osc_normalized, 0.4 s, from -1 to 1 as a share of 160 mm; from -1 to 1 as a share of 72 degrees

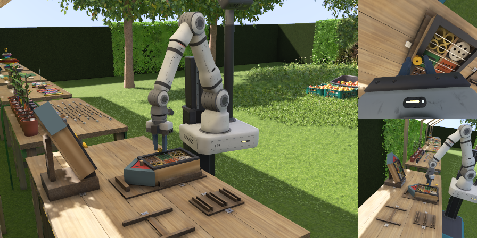R 216 -344 106, 0 0 -100, 75 66 0, 33. Base. Camera 1554 -737 594, -91 33 -25, 35 94 -2

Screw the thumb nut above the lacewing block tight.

[0.000, 0.000, -0.001, 0.003, 0.007, 0.682, 0.39, 0.000, 0.000, 0.000]
